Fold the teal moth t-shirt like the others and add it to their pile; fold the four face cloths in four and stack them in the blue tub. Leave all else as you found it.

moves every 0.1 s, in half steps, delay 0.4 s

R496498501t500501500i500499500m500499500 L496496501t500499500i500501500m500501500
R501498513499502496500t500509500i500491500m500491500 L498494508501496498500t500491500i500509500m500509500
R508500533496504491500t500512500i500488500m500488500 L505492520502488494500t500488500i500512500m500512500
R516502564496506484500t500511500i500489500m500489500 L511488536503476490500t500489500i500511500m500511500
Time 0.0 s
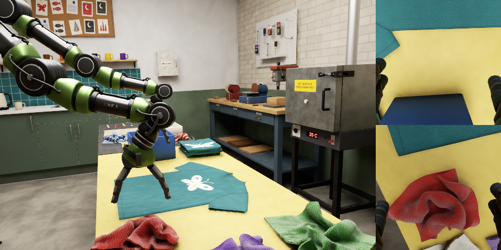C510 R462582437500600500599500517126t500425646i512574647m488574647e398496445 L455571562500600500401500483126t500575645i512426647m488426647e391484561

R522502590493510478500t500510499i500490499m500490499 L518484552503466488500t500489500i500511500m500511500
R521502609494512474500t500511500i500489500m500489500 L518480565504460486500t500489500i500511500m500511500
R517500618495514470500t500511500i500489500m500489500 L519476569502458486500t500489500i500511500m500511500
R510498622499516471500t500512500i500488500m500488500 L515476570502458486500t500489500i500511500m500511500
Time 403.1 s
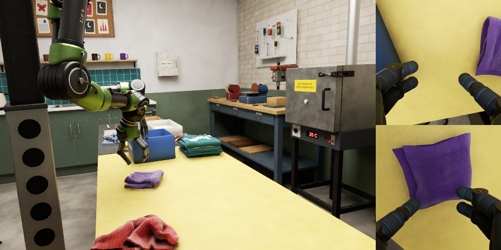C510 R446579520520598502596481482046t500468645i512531647m488531647e414500441 L444569567510599503495503400052t500535646i512466647m488466647e356504560

R556480486504512501500
R558482490506516502500
R559482492505518503500
R559484495505524503500
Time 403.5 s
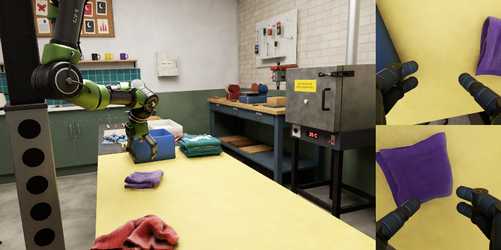C510 R454576517519598504595482475046t500468645i512531647m488531647e410500443 L444569567510599503495503400052t500535646i512466647m488466647e356504560

R560486501503530502500
R560490505503536502500
R561490511505536503500
R560492512505536503500
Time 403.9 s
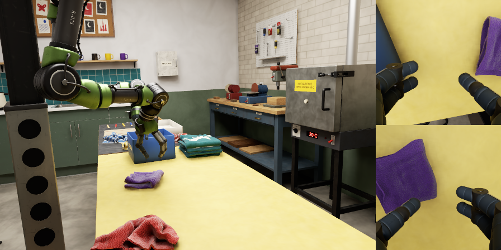C510 R465573515518598505592485464046t500468645i512531647m488531647e407501451 L444569567510599503495503400052t500535646i512466647m488466647e356504560

R559492514505536503500
R559492514505536503500
R559492514505536503500
R559492514505536503500
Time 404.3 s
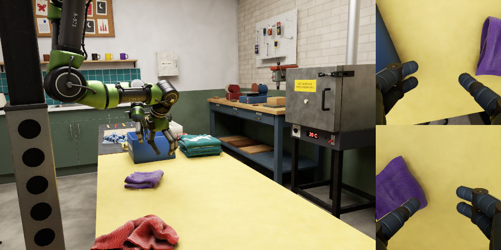C510 R474571517517599504584488448046t500468645i512531647m488531647e409502456 L444569567510599503495503400052t500535646i512466647m488466647e356504560

R559492514505536503500
R554492513505532503500
R546492510503528502500
R536494508503522502500
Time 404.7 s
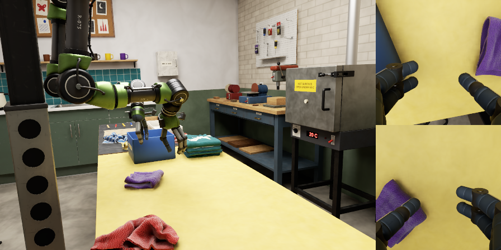C510 R484570519515599504572492431046t500468645i512531647m488531647e414504461 L444569567510599503495503400052t500535646i512466647m488466647e356504560

R525496506503518500500
R515496503
hold
hold
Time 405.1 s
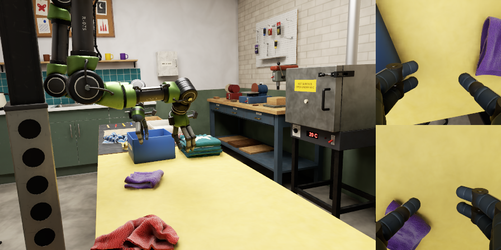C510 R493569521513599503558495419046t500468645i512531647m488531647e419505465 L444569567510599503495503400052t500535646i512466647m488466647e356504560

R498500499500500500500
hold
hold
L502504487t500501500i500498500m500498500
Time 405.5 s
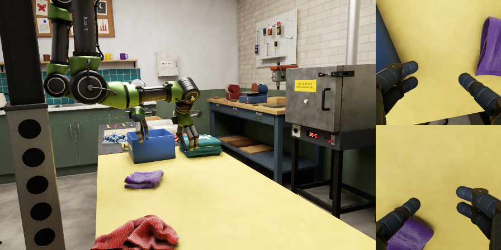C510 R496569522514599504553496415046t500468645i512531647m488531647e421505466 L444569567510599503495503400052t500535646i512466647m488466647e356504560

L506508475500500503500
L508514457500498503500
L512518445499498504500t500501500
L514522439498498503500
L514524439498498503500
L513530443493498503500
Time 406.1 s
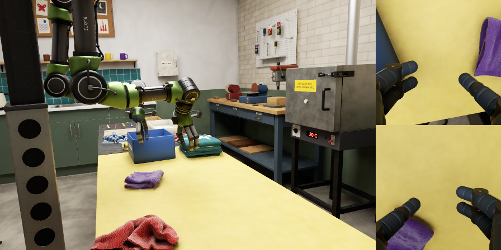C510 R496569522514599504553496415046t500468645i512531647m488531647e421505466 L444570565510599503495503400054t500536646i512465647m488465647e357504561

L512536445489498505500
L508542450485498507500
L507546451484498506500
L508546454484498506500
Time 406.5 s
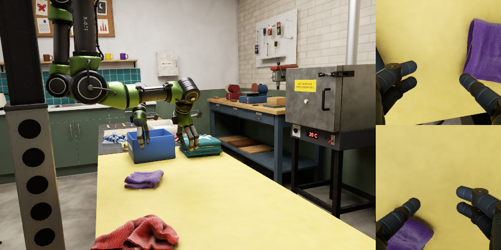C510 R496569522514599504553496415046t500468645i512531647m488531647e421505466 L447573556507600502496503400055t500536646i512464647m488464647e358504563

L508548454484498506500
L506550456484498506500
L506552460485498504500
L503552471
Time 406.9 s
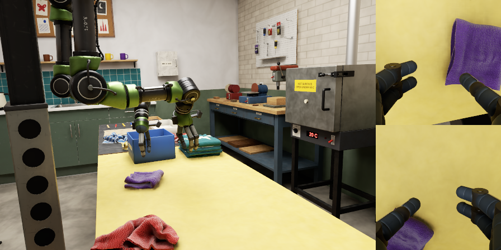C510 R496569522514599504553496415046t500468645i512531647m488531647e421505466 L449580547504600496497496400055t500536646i512464647m488464647e363505565

L501550484494500501500
L499540494
R497498500 L497530498
L498520499
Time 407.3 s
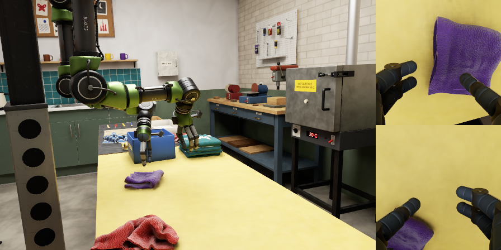C510 R496569522514599504553496415046t500468645i512531647m488531647e421505466 L450590538500599486499486401055t500536646i512464647m488464647e371505565

L498514499
L498512499
L497512500
L497514500
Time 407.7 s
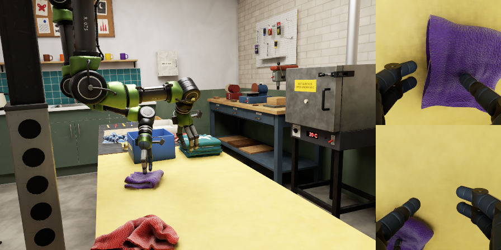C510 R496569522514599504553496415046t500468645i512531647m488531647e421505466 L450596537500599484499484401055t500536646i512464647m488464647e373505565

L499516502
L500514500
L498512499
L498510499
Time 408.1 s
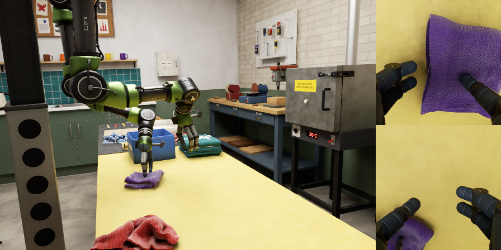C510 R496569522514599504553496415046t500468645i512531647m488531647e421505466 L450599537500599484498484401055t500536646i512464647m488464647e375505565

hold
hold
hold
Lt500496500i500504500m500504500
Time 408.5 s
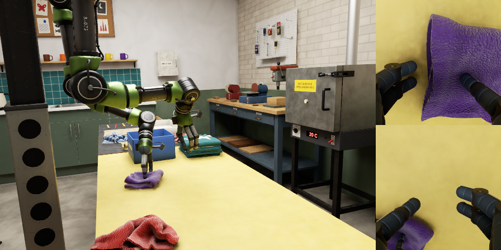C510 R496569522514599504553496415046t500468645i512531647m488531647e421505466 L450601537500599484498484401055t500537646i512464647m488464647e376505565

L498506499t500495500i500505500m500505500
hold
Lt500495500i500505500m500505500
Lt500495500i500505500m500505500
Lt500495500
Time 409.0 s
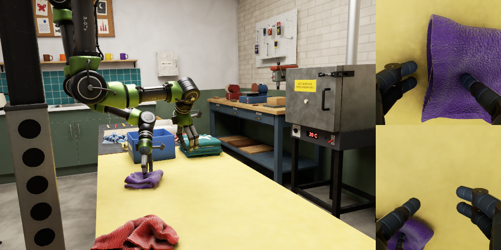C510 R496569522514599504553496415046t500468645i512531647m488531647e421505466 L450601537500599484498484401054t500536646i512466646m488465646e376505565

Lt500499500i500505500m500505500
Li500505500m500504500
Lm500504500
Li500504500m500504500
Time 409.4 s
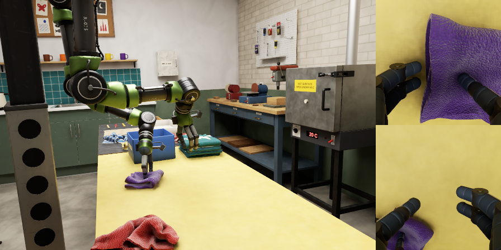C510 R496569522514599504553496415046t500468645i512531647m488531647e421505466 L451602537500599484498484401045t500533646i512472646m488471646e377505565

L497504500i500504500m500504500
Li500504500m500504500
Li500504500m500504500
Li500504500m500504500
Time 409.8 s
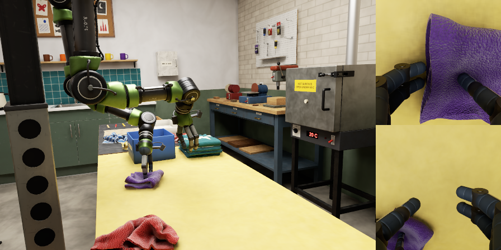C510 R496569522514599504553496415046t500468645i512531647m488531647e421505466 L451602537500599484498484401041t500534646i512476646m488476646e377505565

Li500504500m500504500
Li500505500m500504500
Li500505500m500504500
Li500505500m500504500
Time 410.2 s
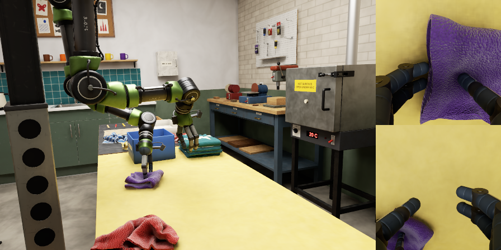C510 R496569522514599504553496415046t500468645i512531647m488531647e421505466 L451602537500599483498483401037t500534646i512480646m488480646e377505565

Li500505500m500504500
Li500505500m500505500
Li500506500m500505500
Li500506500m500505500
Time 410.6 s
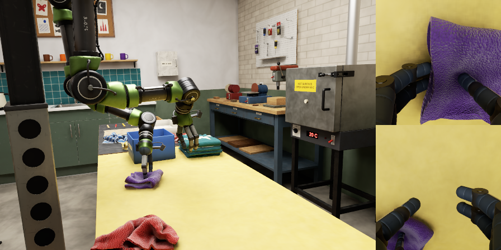C510 R496569522514599504553496415046t500468645i512531647m488531647e421505466 L451602537500599483498483401033t500534646i512484647m488484646e377505565

Lt500499500i500506500m500505500
Li500507499m500506500
Li500507499m500506500
Lt500499500i500507499m500506500
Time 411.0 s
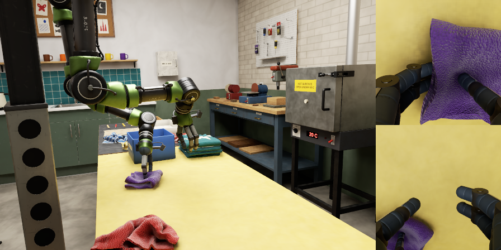C510 R496569522514599504553496415046t500468645i512531647m488531647e421505466 L451602537500599483498483401029t500534646i512489647m488488647e377505565

Li500506500m500506500
Li500502499m500502499
Lt500488498i500508496m500508496
Lt500477493i500515491m500515491
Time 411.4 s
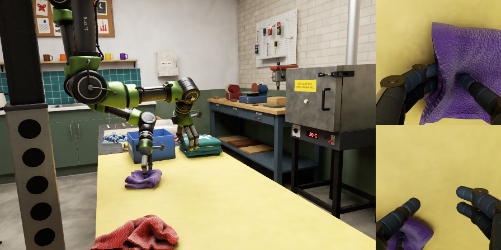C510 R496569522514599504553496415046t500468645i512531647m488531647e421505466 L451602537500599484498484401024t500535646i512495647m488493647e377505565

Lt500470490i500520489m500519489
Lm500516491
hold
Lm500514493
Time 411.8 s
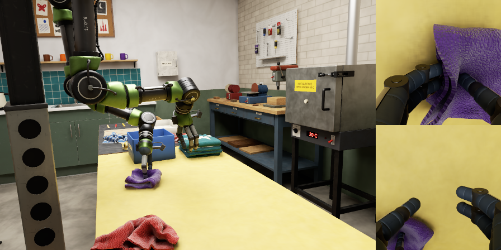C510 R496569522514599504553496415046t500468645i512531647m488531647e421505466 L451602537500599483498484401016t500533645i512500646m488499646e377505565

hold
hold
L497484505504498498500
L496464509507496497500i500514492
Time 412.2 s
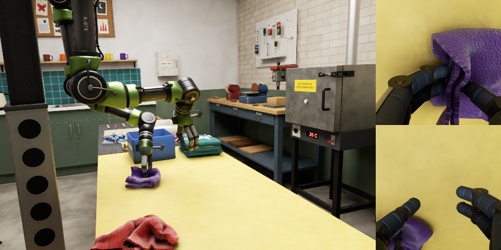C510 R496569522514599504553496415046t500468645i512531647m488531647e421505466 L451602537500599484498484401005t500526643i512505643m488503643e377505565

L496436517511492498500
L495418521512490496500t500478492m500514492
L494410525511482495500
L495414528509472494500
L495414531506464495500t500478492
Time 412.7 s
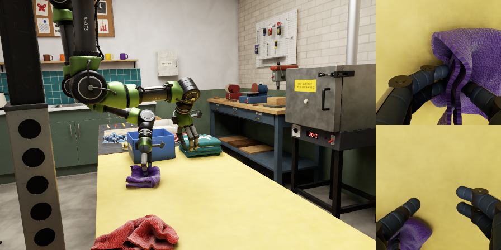C510 R496569522514599504553496415046t500468645i512531647m488531647e421505466 L451599538501599486500486401004t500526643i512505643m488504643e374505565

L496414534506458495500
L495410535505456493500
L494408537505454493500t500478492
L494406540506454492500
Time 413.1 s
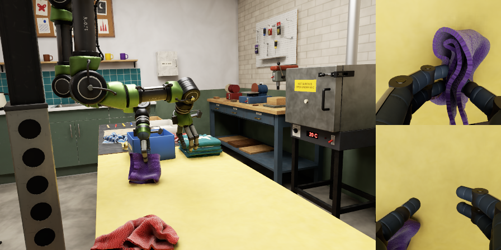C510 R496569522514599504553496415046t500468645i512531647m488531647e421505466 L450584543505600492511492401004t500526643i512505643m488504644e364505565

L496408541507454493500
L497416547506454495500m500515492
L498426552503454495500
L500438556501454496500t500478492
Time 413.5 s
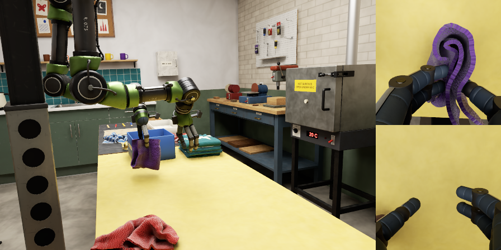C510 R496569522514599504553496415046t500468645i512531647m488531647e421505466 L450567550510599498539494408004t500525643i512505643m488504644e351503564

L502448557497454498500
L502458560496454499500
L501464564494452501500
L504468568496452499500
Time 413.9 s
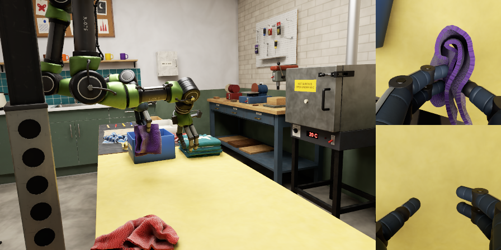C510 R496569522514599504553496415046t500468645i512531647m488531647e421505466 L449555557513599503559494420004t500525643i512505643m488504644e346501563

L504470571496454499500
L504470571496454499500
L504470571494454501500
L505470569494454501500
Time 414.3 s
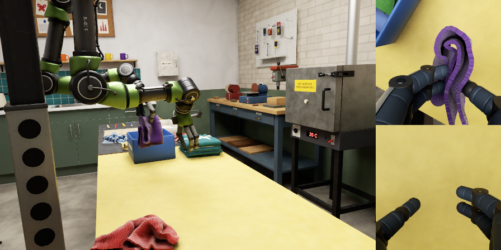C510 R496569522514599504553496415046t500468645i512531647m488531647e421505466 L450548568512599503579492439004t500525643i512505643m488504644e345501560

L505470569496454499500
L505474569496454499500
L502478570496454499500
L504480578496456502500
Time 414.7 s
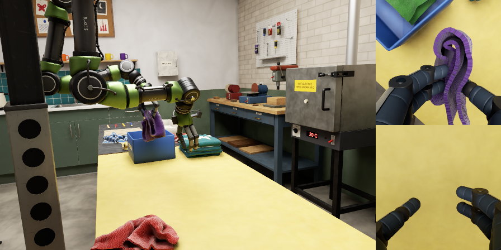C510 R496569522514599504553496415046t500468645i512531647m488531647e421505466 L451543580511599503592491463004t500525643i512505643m488503645e347501556

L503484587496458502500
L504490596498462503500
L503498600498462503500
L504500603497462505500
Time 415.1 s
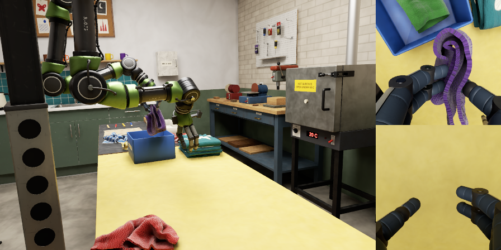C510 R496569522514599504553496415046t500468645i512531647m488531647e421505466 L452538594510599502599490492003t500525643i512505644m488503645e354503555

L502506602497462505500
L502518594497464505500
L503536583497470505500
L504560557498480506500
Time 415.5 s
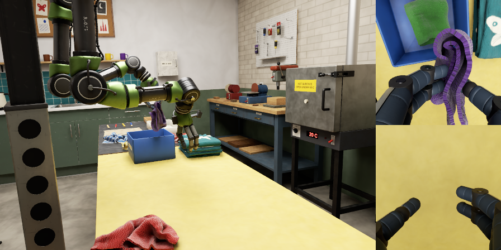C510 R496569522514599504553496415046t500468645i512531647m488531647e421505466 L453537609508600502599492512003t500524643i512505644m488503645e361504557

L506580533m500516490
L506586512501496506500
L507580505499498504500
L504564501499500504500
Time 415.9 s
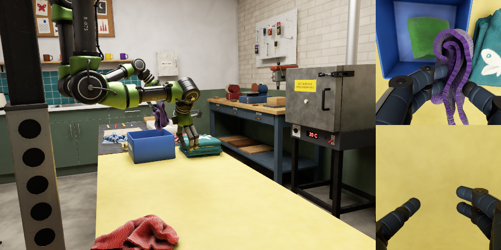C510 R496569522514599504553496415046t500468645i512531647m488531647e421505466 L454541624505600500595495531003t500524643i512505644m488503645e370505562

L502548501
L500528500
hold
hold
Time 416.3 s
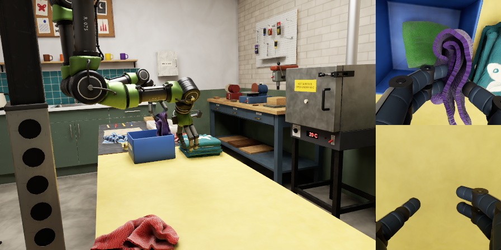C510 R496569522514599504553496415046t500468645i512531647m488531647e421505466 L455557627501600500594499534003t500524643i512505644m488503645e373505565

hold
hold
L498498499500498500500
hold
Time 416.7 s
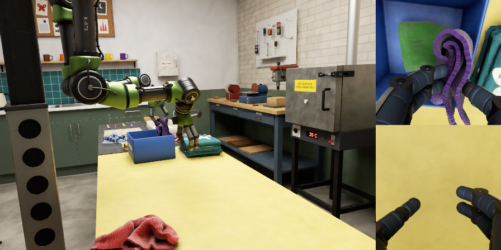C510 R496569522514599504553496415046t500468645i512531647m488531647e421505466 L455560628500600500594500534003t500524643i512505644m488503645e373505565

hold
L500506497
L500514497501500498500
L501526498
L501534498502500497500
L501540498
L501542498501500496500
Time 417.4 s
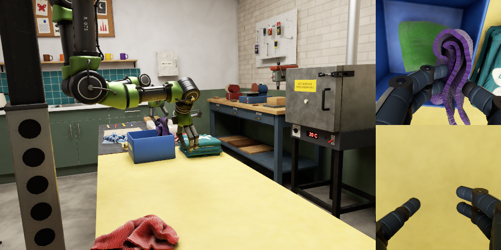C510 R496569522514599504553496415046t500468645i512531647m488531647e421505466 L455561628500600500594500534003t500524643i512505644m488503645e373505565

L500540497501500496500
L497540498502498494500
L489540495502498494500
L486538492503500492500
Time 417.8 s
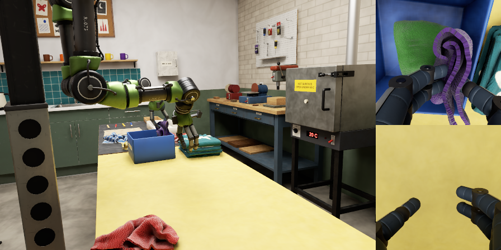C510 R496569522514599504553496415046t500468645i512531647m488531647e421505466 L456566627501600500594498534003t500524643i512505644m488503645e373505565

L481536492503500492500
L478536490503500492500
L475536490503500492500
L476534493504500491500
